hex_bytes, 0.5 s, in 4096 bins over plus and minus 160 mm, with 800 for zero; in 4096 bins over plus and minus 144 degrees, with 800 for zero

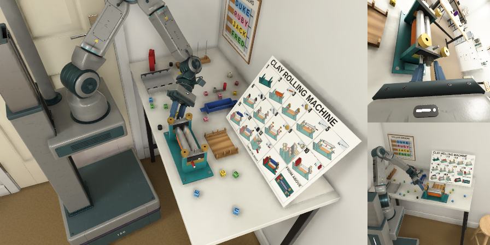R -32 722 719, -26 48 -84, -64 -74 -22, 26. Camera 796, 0 72 70, 100 0 0

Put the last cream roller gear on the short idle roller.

7FB7F776B800800800CD5
